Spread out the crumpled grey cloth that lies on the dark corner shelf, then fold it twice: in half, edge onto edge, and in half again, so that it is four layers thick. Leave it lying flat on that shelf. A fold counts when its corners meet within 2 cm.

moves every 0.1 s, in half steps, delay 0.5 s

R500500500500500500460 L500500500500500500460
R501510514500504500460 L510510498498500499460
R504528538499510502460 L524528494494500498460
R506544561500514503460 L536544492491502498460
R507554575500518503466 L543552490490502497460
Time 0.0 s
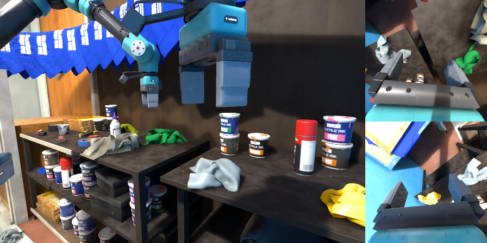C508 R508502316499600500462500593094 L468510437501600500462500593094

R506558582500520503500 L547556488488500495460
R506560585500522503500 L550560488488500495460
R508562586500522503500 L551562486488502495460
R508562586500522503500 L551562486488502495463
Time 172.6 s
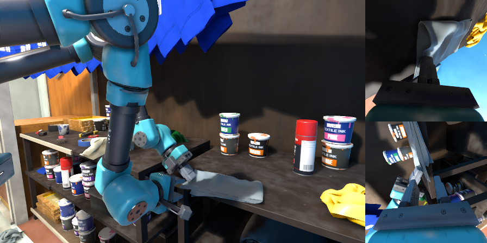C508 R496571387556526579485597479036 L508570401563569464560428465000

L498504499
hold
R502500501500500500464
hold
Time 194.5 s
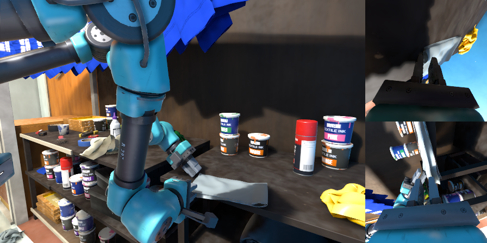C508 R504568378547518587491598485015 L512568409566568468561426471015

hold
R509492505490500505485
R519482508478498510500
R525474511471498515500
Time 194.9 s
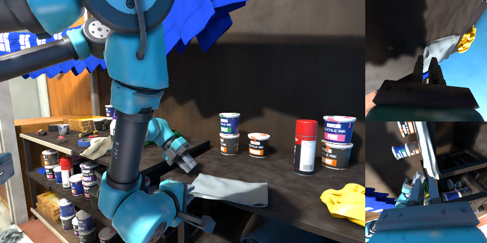C508 R502567373547518587491598485015 L508565410566568468561426471015

R529476512470496516500
R534486522469494515500
R539496525467494514500
R539500531467494514500
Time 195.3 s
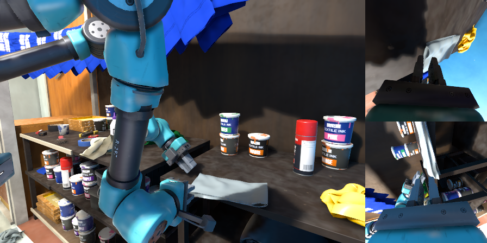C508 R503566374546521586490598482012 L508565410566568468561426471015

R538504530467494514500
R538504530467496514500
R539506528467498514500
R539506531467498517500
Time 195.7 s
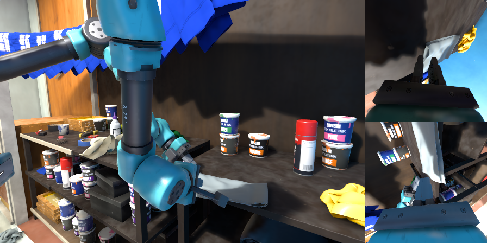C508 R510561377540544580480590461000 L508565410566568468561426471015

R536506531469500515500
R529504525474502512500
R525504517479504509500
R531504510479504506500
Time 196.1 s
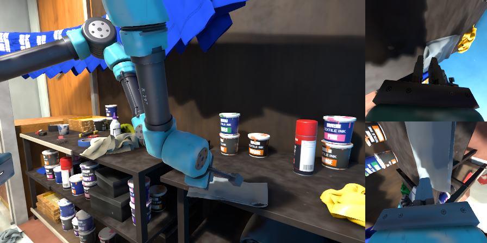C508 R518562383531566568473575439000 L508565410566568468561426471015

R526506519481502507500
R526520528481502510500
R528530526484502510500
R520534514490500505500
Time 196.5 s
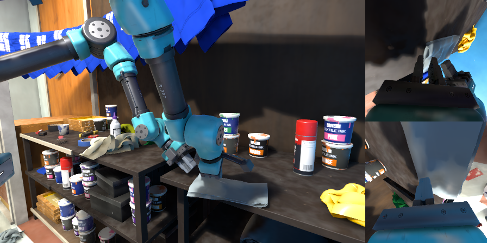C508 R526563390522583552466556425000 L508565410566568468561426471015

R508528507
R503516503
hold
hold
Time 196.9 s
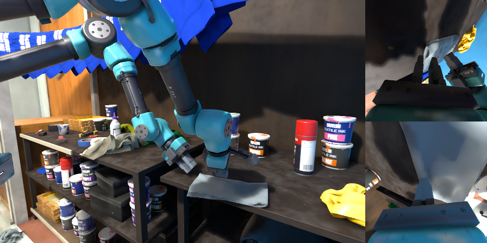C508 R532565394518591538461542418000 L508565410566568468561426471015

hold
hold
R500502500
R500504500
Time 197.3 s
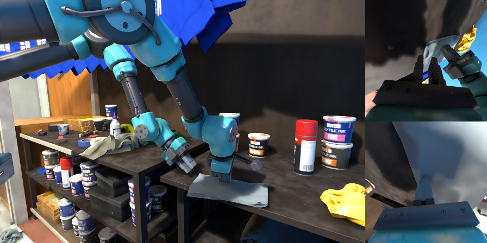C508 R534571396516593534461538416000 L508565410566568468561426471015

R500504500
R500506500499500502500
R502506504497498503500
R507504511495496506500
R513504519492494506500
R515506523492492503500
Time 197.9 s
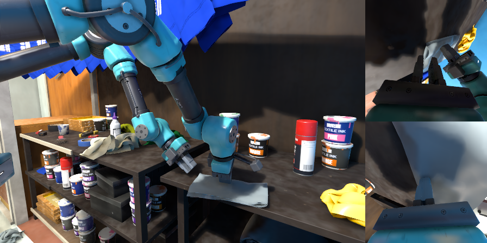C508 R534571396516592535461538416000 L508565410566568468561426471015

R516506527493492502500
R518506528494492500500
R518506528496496499500
R519506530498502496500
